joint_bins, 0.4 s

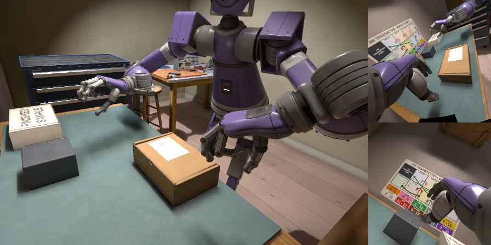R joints 47 56 -43 130 -32 -58 84, 554 -205 185, 81 -1 -59, 59 -5 81, 52, tips 15 13 124, 23 80 125, 6 80 125, -10 40 66. L joints 79 42 -19 74 92 -97 -52, 552 257 187, -2 -19 -98, -32 93 -18, 58, tips 15 -10 125, 24 -83 125, 6 -83 125, -10 -40 66. Torso joints 421. Base. Camera 893 386 419, -75 -53 -41, -59 80 5

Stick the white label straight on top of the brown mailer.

done
